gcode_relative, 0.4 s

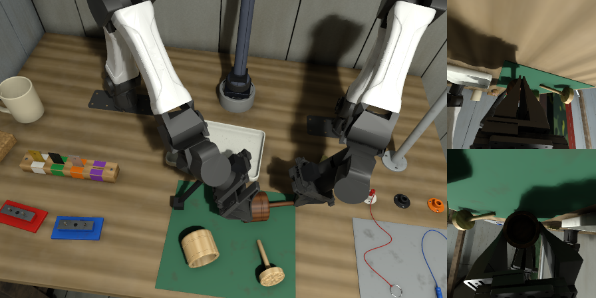R 350 49 38, 0 79 -61, -94 -21 -28, 64. L 320 168 33, 13 -60 -79, 98 20 1, 4. Camera 704 7 741, -58 -3 -81, -11 99 5

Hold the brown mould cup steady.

T1 G91 G1 X0.0 Y0.0 Z0.0 A0.0 B0.0 C0.0 S59.2
T2 G91 G1 X6.0 Y-27.6 Z-1.2 A-6.6 B-1.1 C0.2 S3.8
